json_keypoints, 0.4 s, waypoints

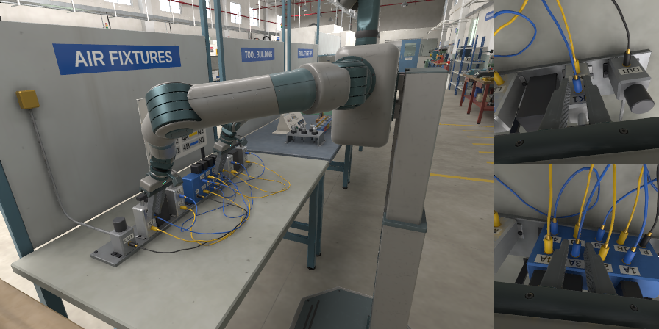R 686 -52 943, 35 0 -94, 0 100 0, 26. L 686 381 943, 36 0 -93, 0 100 0, 23. Base. Camera -47 1017 1448, 44 -83 -35, -89 -45 -5
{"right": {"points": [643.5, -52.3, 1055.7, 685.9, -74.8, 943.4, 685.8, -29.2, 943.4]}, "left": {"points": [642.6, 381.0, 1054.5, 685.8, 402.2, 942.5, 685.6, 359.5, 942.5]}, "base": [0.0, 0.0, 0.000]}

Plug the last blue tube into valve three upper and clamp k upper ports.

{"right": {"points": [575.4, -52.6, 1102.7, 617.7, -75.2, 990.4, 617.6, -29.6, 990.4]}, "left": {"points": [575.8, 381.2, 1103.1, 617.8, 403.7, 990.6, 618.0, 358.1, 990.8]}}
